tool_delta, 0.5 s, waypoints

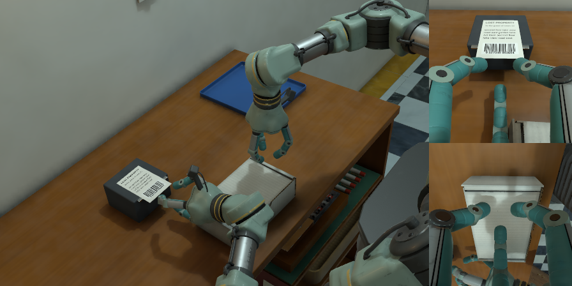R 53 835 939, -2 100 2, 32 3 -95, 30, tips 0 -23 146, 20 12 147, -20 12 146. L -171 879 853, -74 34 58, 40 -47 79, 38, tips 0 27 147, 24 -14 147, -23 -14 146. Base. Camera 963, -6 65 76, 100 9 0

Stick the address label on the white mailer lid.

R500500500500500500499i500500500m500500500 L512506545500500500477t500488500i488507500m511507500 B500500500
